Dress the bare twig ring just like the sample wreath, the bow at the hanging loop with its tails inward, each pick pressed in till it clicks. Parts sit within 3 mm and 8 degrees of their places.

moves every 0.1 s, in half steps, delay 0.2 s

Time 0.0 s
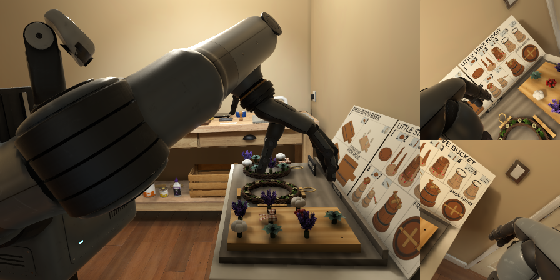C513 R537545385499600501596501472096t517487622i529606624m506607625r482607621e476512312 L532532495500600500404500528096t517513622i529394623m506393625r482393621e449545526

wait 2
Lr501511501
Lr504542495
Lr505563468
Lr504551450
Lr501523457
Lr500504479
Lr500501493
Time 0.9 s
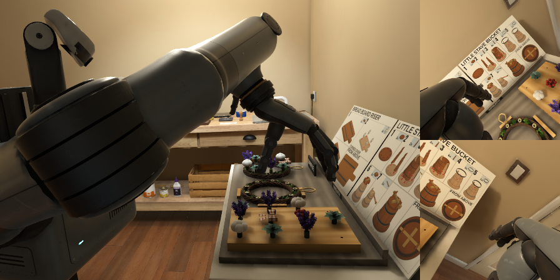C513 R537545385499600501596501472096t517487622i529606624m506607625r482607621e476512312 L532532495500600500404500528096t517513622i529394623m506393625r487460576e449545526

Lr500500495
R500496500 L500496500r500499496
R500486500e500488500 L500486500e500488500
R500474500e500474500 L500474500e498474500
R498462500e500462500 L498462498e500462500
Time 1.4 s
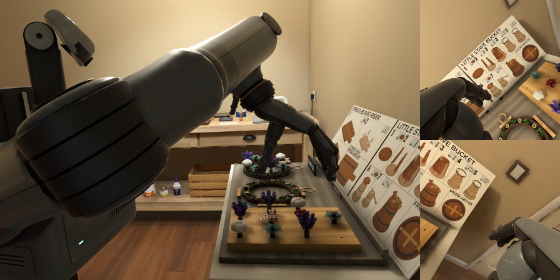C513 R537545385499600501596501472096t517487622i529606624m506607625r482607621e476511312 L532531495500600500404500528096t517513622i529394623m506393625r487460567e449544526

R498454500e500456500 L498452498e502456500
R500446500e498452502 L500446500e504452500
R500456500e500458500 L500456500e502458500
R500458498e500460500 L500460500e500460500
R500462500e500460500 L500462500e498460500
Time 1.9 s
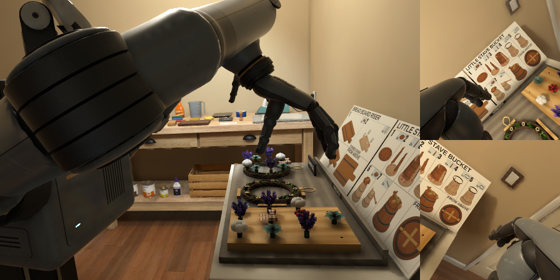C513 R537532385499600501596501472096t517487622i529606623m506607625r482607621e476500312 L532519495500600500404500528096t517513622i529394623m506393625r487460567e449532526

R500460500e500460500 L500460500e500460500
R500458500e500460500 L498458500e500460500
R500460500e500460500 L500460500e500462500
R500462500e500462500 L500462500e500462500
R500462500e500462500 L500462500e500462500
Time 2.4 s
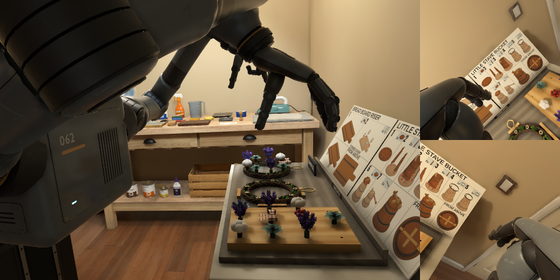C513 R537522385499600501596501472096t517487622i529606623m506607625r482607621e476489312 L532509495500600500404500528096t517513622i529394623m506393625r487460567e449521526

R500462498e500462498 L500462500e500462500
R498460500e500460498 L500460500e500460500
R498458500e500458500 L498458498e500458500
R500460500e500458500 L498460498e498458500
R500468500e500462498 L500468500e496464500
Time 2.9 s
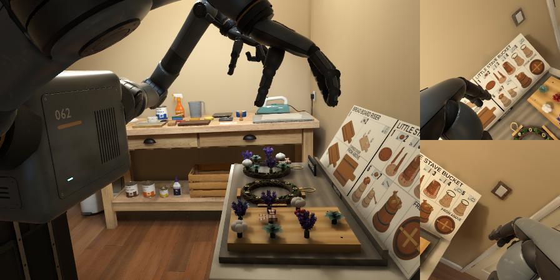C513 R537511385499600501596501472096t517487622i529606623m506607625r482607621e476478312 L532498495500600500404500528096t517513622i529394623m506393625r487460567e449510526

R500480500e502472498 L500478500e494474500
hold
hold
hold
hold
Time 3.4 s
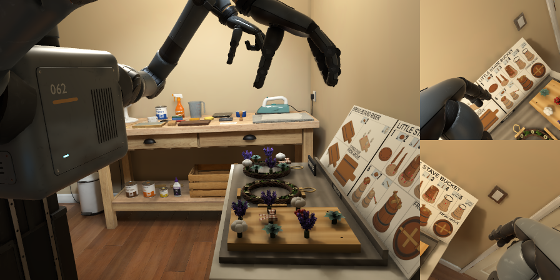C513 R537506385499600501596501472096t517487622i529606623m506607625r482607621e476472312 L532492495500600500404500528096t517513622i529394623m506393625r487460567e448505526

L500498500
hold
B500500495
R500498498 B499500488
B498500478
B498500470
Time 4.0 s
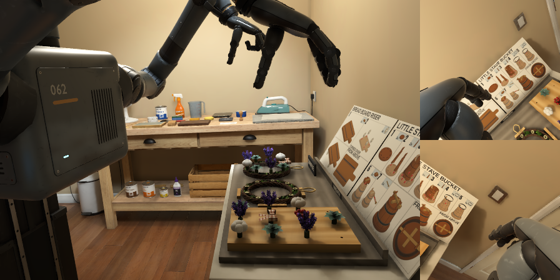C513 R536506385499600501596501471096t517487622i529606623m506607625r482607621e475472311 L533492494500600499404500529096t517513622i529394623m506393625r487460567e450505526

L500498496 B498500462
R500500496 B497500455
B496500449
L500500498 B496500443
B496500437
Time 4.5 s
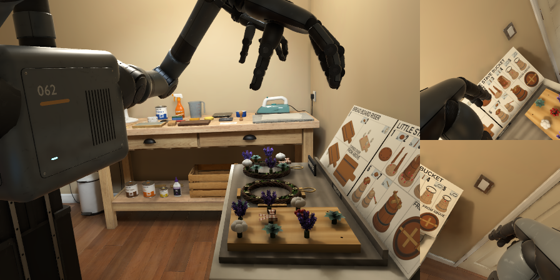C513 R532506368499600501591501459096t517487622i529606623m506607625r482607621e458472303 L543492478500600500409500541096t517513622i529394623m506393625r487460567e466505519

R498498498 B495500431
B495500427
R498500498 L498498498 B495500423
B494500420
B494500417
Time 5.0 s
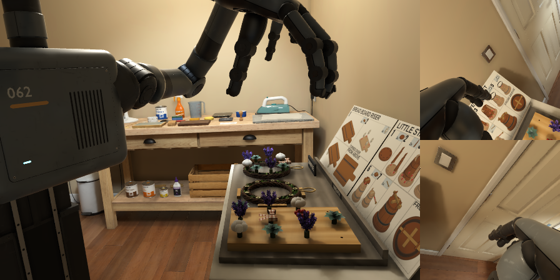C513 R514505337500600501576501435096t517487622i529606623m506607625r482607621e428472295 L555492439499600500424500565096t517513622i529394623m506393625r487460567e491505502

B494500416
R498498500 B494501415
B494501416
B494501417
B495501419
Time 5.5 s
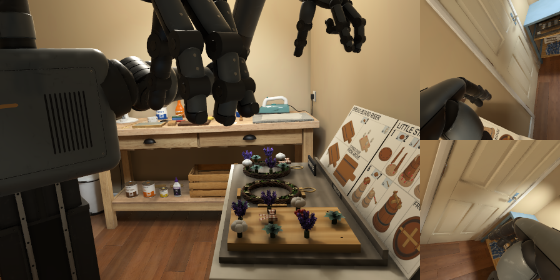C513 R485505310500600501552501415096t517487622i529606623m506607625r482607621e391472296 L556492395499600500448500585096t517513622i529394623m506393625r487460567e515504474

B495501422
B495500426
B495500431
B495500436
B496500442
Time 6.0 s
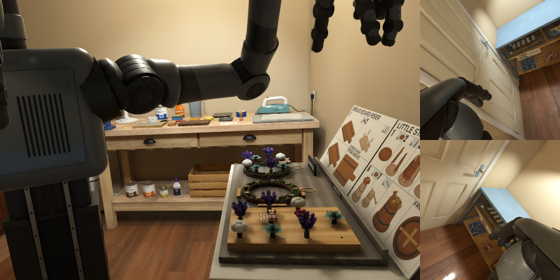C513 R453505294500600501526501403096t517487622i529606623m506607625r482607621e358472308 L544492355499600500474500597096t517513622i529394623m506393625r487460567e527504443

B496500448
R502500500 B497500455
L502500502 B497500462
R502500502 B498500470
B498500478
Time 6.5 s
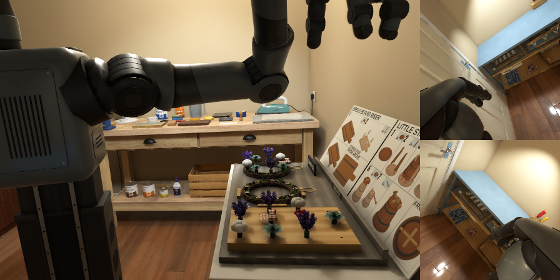C513 R431505289500600501509501400096t517487622i529606623m506607625r482607621e339472320 L532492333500600500491500600096t517513622i529394623m506393625r487460567e531504421

B499500486
R502500500 L502500504
B495500504
R502500500 B486500514
B475500525
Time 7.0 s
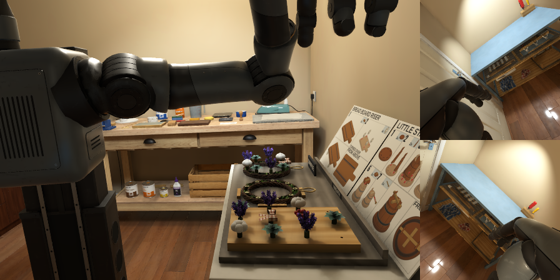C513 R424506289501600501503501400096t517487622i529606623m506607625r482607621e335472324 L527492328500600500497500600096t517513622i529394623m506393625r487460567e531505417

R502494514 B465499535
L501496516 B455498544
B447498551
R500498506 L500498508 B441497555
R498498502 B437497559
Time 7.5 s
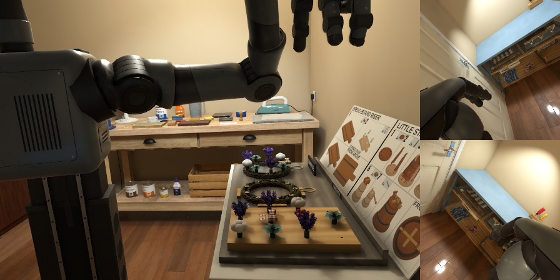C513 R440506314500600501517501401096t517487622i529606623m506607625r482607621e347472336 L537492366499600500483500599096t517513622i529394623m506393625r487460567e527505455

R498498502 B434496562
B433496562
B434496562
B437497557
B442497553
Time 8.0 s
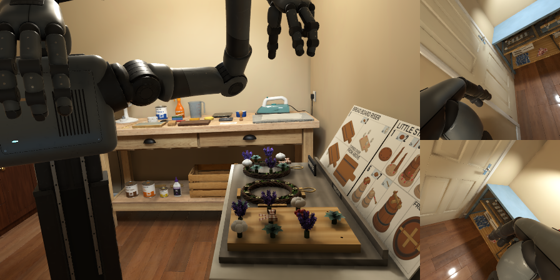C513 R456505355500600501537501407096t517487622i529606623m506607625r482607621e362472360 L539492427499600500463500593096t517513622i529394623m506393625r487460567e509505518

B449498547
B457498540
R500502492 B466499530
L502502492 B477499522
L502502490 B488499511
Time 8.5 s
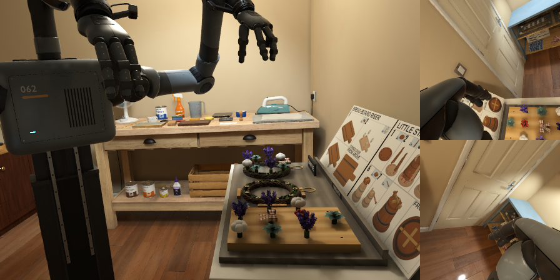C513 R462505396500600501554500416096t517487622i529606623m506607625r482607621e368472379 L530492483500600499446500584096t517513622i529394623m506393625r487460567e487505560

R502504490 L504502488
hold
hold
hold
hold
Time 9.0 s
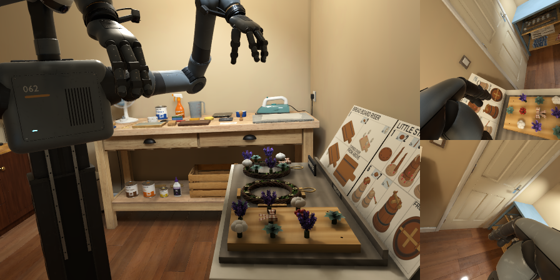C513 R462506398500600501556501417096t517487622i529606623m506607625r482607621e368472382 L529492486499600500444500583096t517513622i529394623m506393625r487460567e485505564

B500500500
L504506504
L514520512500498500500
L529540525498494500500
L539562543498492498500e478558513
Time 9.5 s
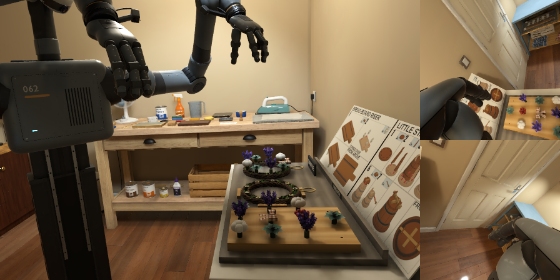C513 R462505399500600501556501417096t517487622i529606623m506607625r482607621e368472382 L530493487500600500444500583096t517513622i529394623m506393625r487460567e484506565

L544584557498490498500e470574513
L542602561500490498500e460582513
L536618561500490500500e452588510
L526626553502490500500e446592502
L514630546502492500500e442590496
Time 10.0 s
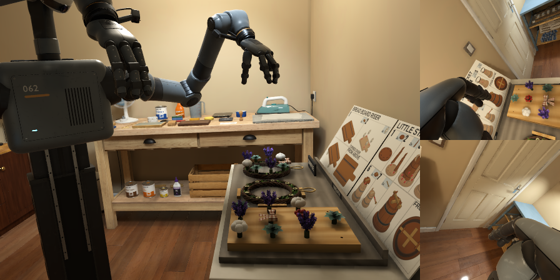C513 R462505399500600501556501417096t517487622i529606623m506607625r482607621e368472382 L541518501500600498437502578096t517513622i529394623m506393625r487460567e475526568

L501624538502496500500e440582490
L493614528504498500500e441572484
L489596516504498500500e449558482
L488576510e459544485
L490550504e472530489
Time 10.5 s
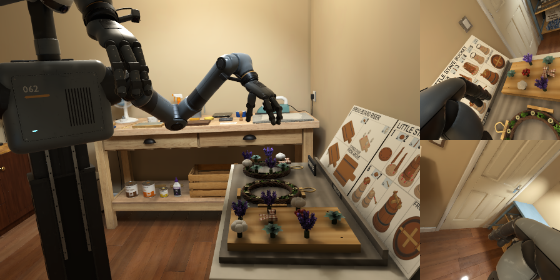C513 R462505399500600501556501417096t517487622i529606623m506607625r482607621e368472382 L542549510500600499434501575096t517513622i529394623m506393625r487460567e459547565

L494524500e486514492
L496508500
hold
hold
hold
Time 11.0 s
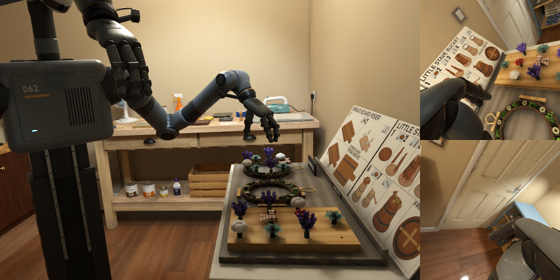C513 R462505399500600501556501417096t517487622i529606623m506607625r482607621e368472382 L540557510500600500434501575096t517513622i529394623m506393625r487460567e455551563

L499488484t500496501i500504501m500504500
L499478464t500490502i499509501m500510500
L498478436t500490501i499511501m500512500
L497486412t500489501i499512500m500512500
L496492396t500488500i499511500m500512500
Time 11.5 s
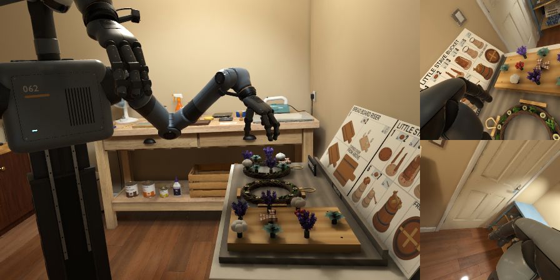C513 R462505399500600501556501417096t517487622i529606623m506607625r482607621e368472382 L540553501500600500434500575082t517503624i528405625m506404625r487460567e459550562

L496498392500500500500t500488500i499510500m500511500
L496508392t500496500i500502500m500502500
L496520394500500500500t501483499i499508500m500508499r500500498
L497540404t500498500i500502500m500503500r500500501
L497560416t500487499i499507500m500508499r500500499
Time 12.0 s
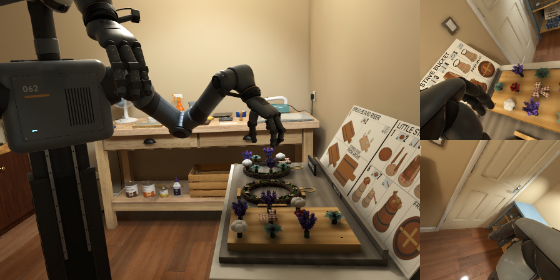C513 R462505399500600501556501417096t517487622i529606623m506607625r482607621e368472382 L538555472500600501434499575052t517486624i527418625m506417624r487460566e473548554

L498578440t499505500i500499500m500499501r500500501
L499586464m500498500
L497572484
L498552496500502500500
L498528500i500499500
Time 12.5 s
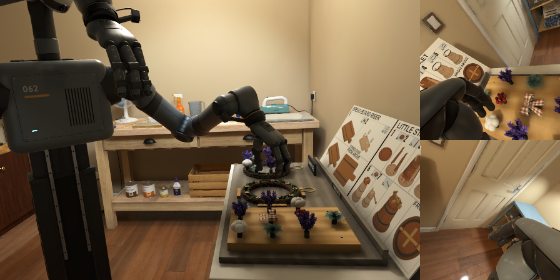C513 R462505399500600501556501417096t517487622i529606623m506607625r482607621e368472382 L538574460499600500434499575054t517488624i527418625m506417624r487460567e473552548

hold
hold
hold
L502516492
L502536486500498498500
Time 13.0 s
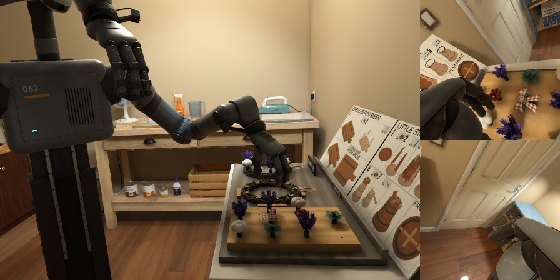C513 R462505399500600501556501417096t517487622i529606623m506607625r482607621e368472382 L538576460499600501435499576055t516489624i527417625m506417624r487460567e472553548

L500558488
L500570496
L500566502
L500554504
L498540502
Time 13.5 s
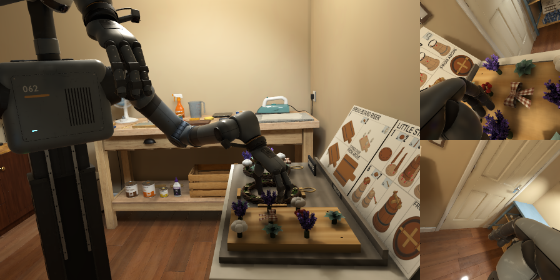C513 R462505399500600501556501417096t517487622i529606623m506607625r482607621e368472382 L538592458500600500434500575056t516489624i527417625m506417624r487460567e469557547

L498526500
hold
L500502500
L500500500
Lt500494500i500505500m500505500
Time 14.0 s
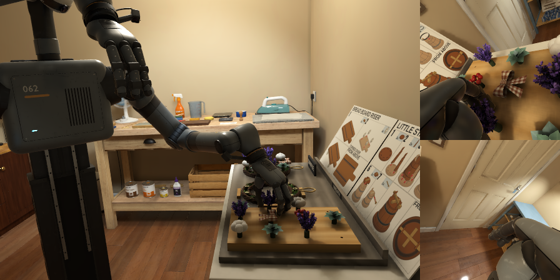C513 R462505399500600501556501417096t517487622i529606623m506607625r482607621e368472382 L538597458500600500434500575056t516489624i527417625m506417624r487460567e467558547

Lt500489500i499511500m500511500
Lt500488500i499512500m500512500
Lt500489500i499512500m500512500
Lt500490500i499513500m500512500
Lt500490500i499509500m500511500
Lt500491500i499507499m500505500
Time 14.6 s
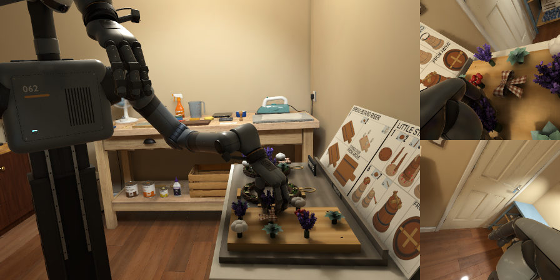C513 R462505399500600501556501417096t517487622i529606623m506607625r482607621e368472382 L538597458500600500434500575024t516474624i525434625m506433624r487460567e467558547

Lt500496500m500504500
Lt501497499i500504499m500502499
Lt502488495i499508497m500506497r500500498
Lt503480492i499511496m500509496r500500497
Lt502480492i499511496m500508496
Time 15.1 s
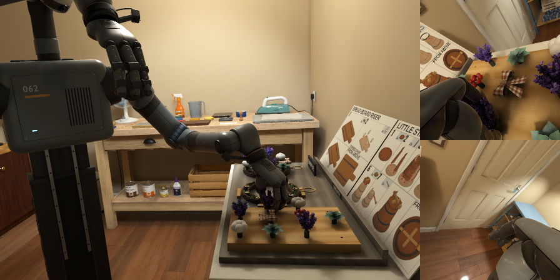C513 R462505399500600501556501417096t517487622i529606623m506607625r482607621e368472382 L538597458500600500434500575008t517466623i525441624m506442623r487460566e467558547

Li499511496r500500497
Lt503488496i499510497m500500501r500500497
Lt503497500i499506499m500496503r500500497
Lm500495503r500500497
Lt502498499i500504499
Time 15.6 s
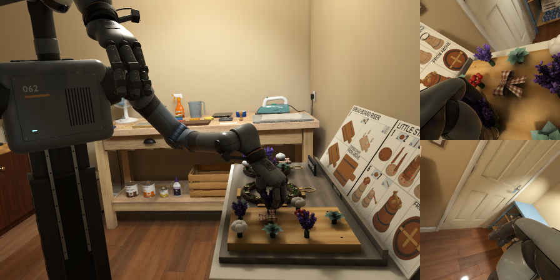C513 R462505399500600501556501417096t517487622i529606623m506607625r482607621e368472382 L538597458500600500434500575002t516463622i525442624m506448621r487460561e467558547

L500492500t501499499i500502499m500497501r500499497
L500478500t501501500i500501500m500497501r500499499
L500460502t501500500r500499500
L498444506t501497499i500502499m500499500
L495440522t501495499m500501500
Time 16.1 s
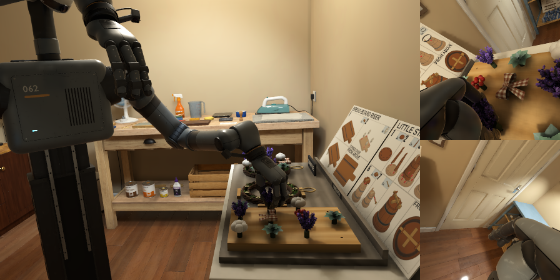C513 R462505399500600501556501417096t517487622i529606623m506607625r482607621e368472382 L538591458500600500434500575007t517466623i524442624m506442624r487458559e468557547

L490448548i500503499r500499499
L487462575t501494499i500504499m500503499
L485474591t501491497i499506498m500504498r500499498
L483486597500502502500i499507498
L483494599t501491497
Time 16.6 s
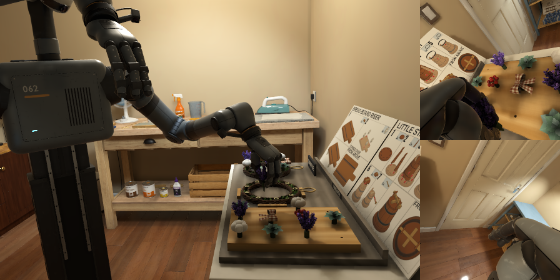C513 R462505399500600501556501417096t517487622i529606623m506607625r482607621e368472381 L535580475501600500434500575003t516463622i524442624m506446622r486457557e462552558

L483498599i499508498
L483500599t502492498m500501500
L483502597t502493498i500506498
L483502589t502497500i500504499m500498502
L486504573t502501500i500502499m500496502
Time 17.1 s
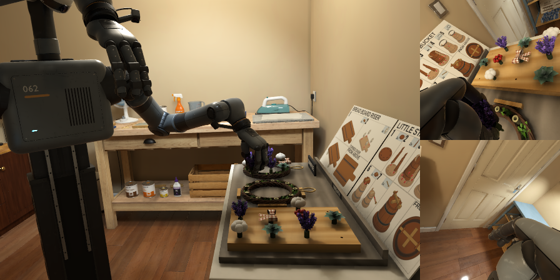C513 R462505399500600501556501417096t517487622i529606623m506607625r482607621e368472381 L531580500500600500434500575001t516463622i524443625m506447622r486457557e445547570

L492510552r500501502
L495510532t501499500r500501503
Li500502500r500501503
Lt500497500r500501502
hold
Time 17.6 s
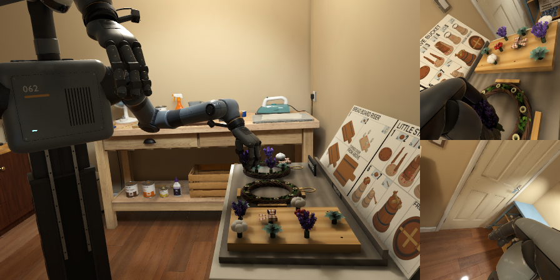C513 R462505399500600501556501417096t517487622i529606623m506607625r482607621e368472381 L529582512500600500434500575006t517466623i524443624m506443624r487458559e437544573

L500500500m500501500r500500501
L500510500t500499500r500500502
L500526498m500500501
L500538498r500501502
L502546500t501499500i500501500r500501502
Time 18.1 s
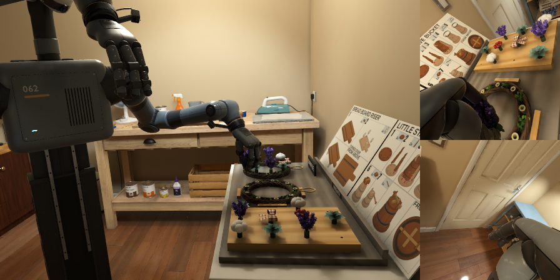C513 R462505399500600501556501417096t517487622i529606623m506607625r482607621e368472382 L529584512500600500434500575006t516466624i524443625m506444624r487459562e437545573

L500544500
L500532500t501500500r500500502
L500522500
L498520500
L498516502
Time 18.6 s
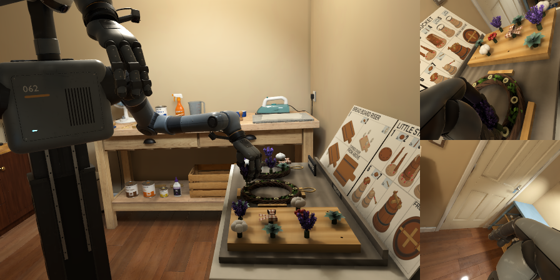C513 R462505399500600501556501417096t517487622i529606623m506607625r482607621e368472382 L529595511500600500434500575007t517467624i524443625m506443625r487460565e436547571

L500508502
hold
Lm500499500
hold
Li500501500
Lt500499500i500501500m500501500
Lt500501500i500499500m500499500
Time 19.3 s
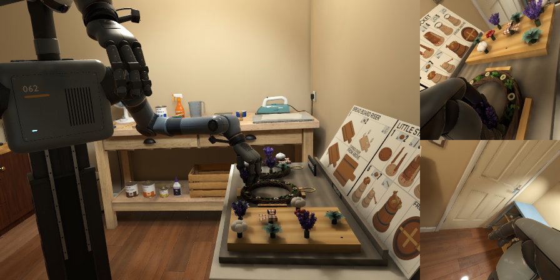C513 R462505399500600501556501417096t517487622i529606623m506607625r482607621e368472382 L529596512500600500434500575008t517467624i524443625m506443625r487460565e435548571

Lt500502500i500498500
Lt500503500i500497500m500497500
Lt500503500i500497500m500497500
Lt500508500i501490500m500491500r500500501
Lt500512500i501486500m500487500
Lt500515500i502484499m500484500r500500501
Lt500509500r500500501
hold
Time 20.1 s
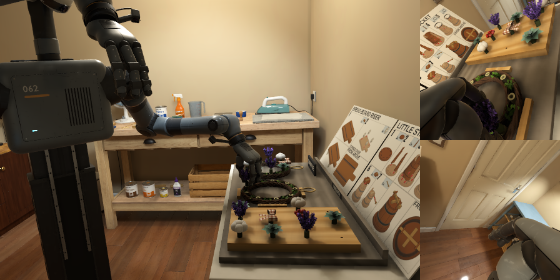C513 R462505399500600501556501417096t517487622i529606623m506607625r482607621e368472382 L529596512500600500434500575036t516480624i526427625m506428625r487460566e435548571

hold
hold
hold
L498490498t500503500i500497500m500497500
L494474498
L494458498m500497500
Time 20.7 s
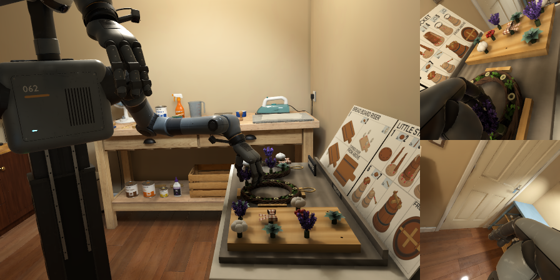C513 R462505399500600501556501417096t517487622i529606623m506607625r482607621e368472382 L529595512500600500434500575047t516485624i526421624m506422625r487460566e435548571

L496444498
L498442498
L500450500
L500466500t501494500i499506500m500506500
L500482500t501488500i499511500m500512500
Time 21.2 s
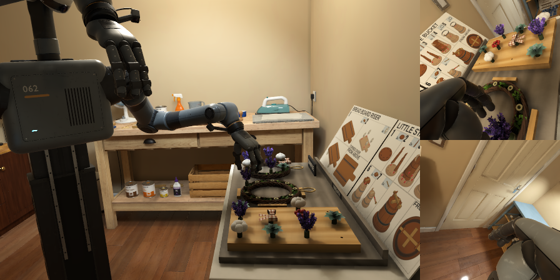C513 R462505399500600501556501417096t517487622i529606623m506607625r482607621e368472382 L528582511500600500434500575052t516487624i527419624m506419625r487460566e436544573

Lt500488500i499512500m500512500
L500498500t500488500i499512500m500512500
Lt500497499i500501500m500502499
Lt501489497i500505499m500506498r500500498
Lt500497500i500503500m500503500r500500501
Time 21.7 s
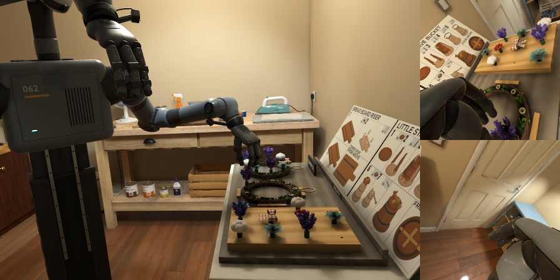C513 R462505399500600501556501417096t517487622i529606623m506607625r482607621e368472382 L528580511500600500434500575023t517473624i525434625m506434625r487460566e437543574

Lt500495499i500504500m500503500r500500499
Lt501488496i499507498m500506498r500500498
Lt500499500i500503500m500502500r500500501
Lt500498500i500502500m500502500r500500501
Lt499508503i500497502m500498502r500500502
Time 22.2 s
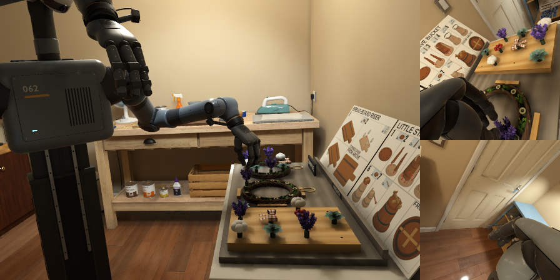C513 R462505399500600501556501417096t517487622i529606623m506607625r482607621e368472382 L528580511500600500434500575007t518463622i525440624m506440623r487460566e437544574

Lt500499500i500501500m500501500
Lt501487495i499508497m500507497r500500497
L500508500t500498501i500504500m500504500r500500501
L500516500t499501502i500502501m500503501r500500501
L498520502t499504503i500500502m500501502
L494522504t500504501i500504500m500504501
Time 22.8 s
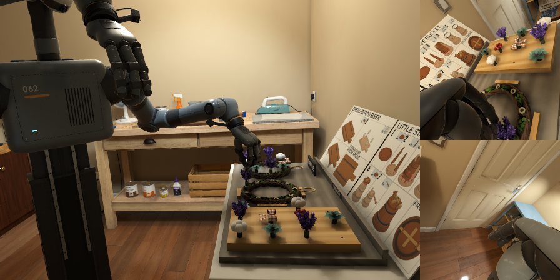C513 R462505399500600501556501417096t517487622i529606623m506607625r482607621e368472382 L528581511500600500434500575002t517461623i524443624m506443624r487460567e437544573

L496524504i499506500m500505500
Lt501495499i500504499m500502499r500500499
Lr500500498
hold
L500520502r500500498
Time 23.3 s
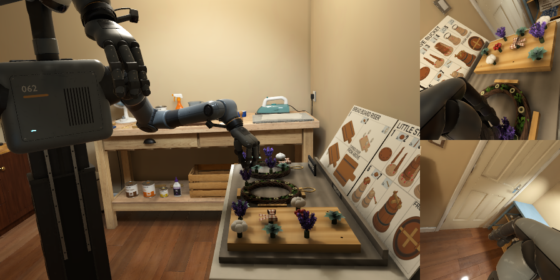C513 R461505399500600501556501417096t517487622i529606623m506607625r482607621e368472381 L528582512501600500434500575000t517462623i524445625m506445624r487460566e436544573

L502504500
L502486496
L503472482t500503500i500496500m500495501
L503468464t500519502i501484501m500480502r500500502
L502474438t500530501i503473501m500476501
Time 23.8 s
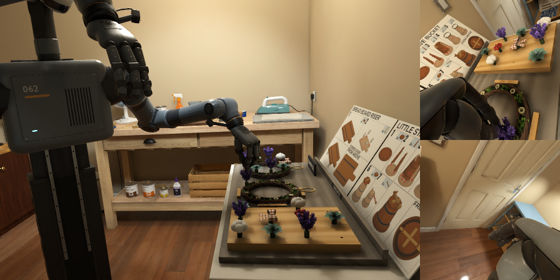C513 R462505399500600501556501417096t517487622i529606623m506607625r482607621e368472382 L528578509500600500434500575001t517461623i524444625m506443624r487460564e437544574

L505482414t500526500i502480500m500476500r500500502
L508490398i502484499
L508496394
L508498394
L506498394
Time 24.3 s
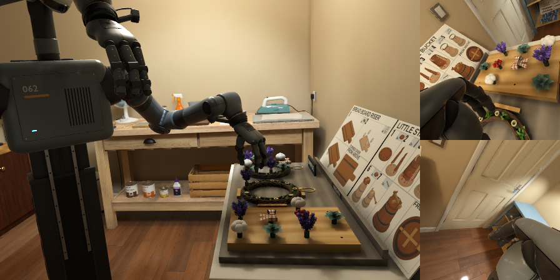C513 R462505399500600501556501417096t517487622i529606623m506607625r482607621e368472382 L530575484499600501434499575058t517490623i527416625m506416625r487460566e453547568

L506498394
L506498394498500498500
L506500394
L506502394e557518424
L508502394
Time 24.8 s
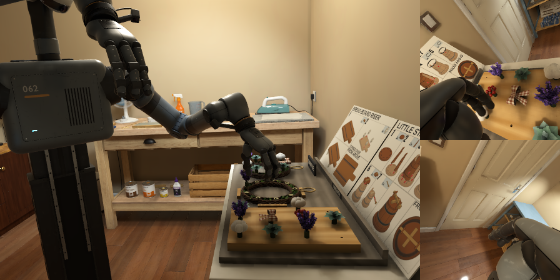C513 R462505399500600501556501417096t517487622i529606623m506607625r482607621e368472382 L531574458500600501434499575059t517491623i527415625m506415625r487460566e472550552

L506502396
L507504402
L505506410
L504508430
L502508452
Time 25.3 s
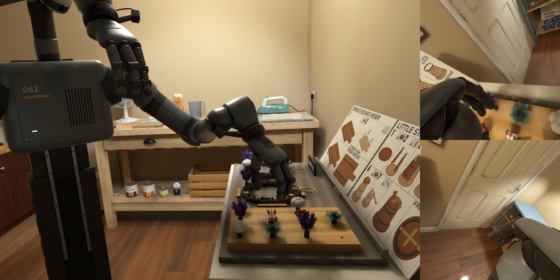C513 R462505399500600501556501417096t517487622i529606623m506607625r482607621e368472382 L533575429500600501435499576059t517491623i527415625m506415625r487460566e485552530

L499506474498498500500
hold
hold
L500500502
L500502500
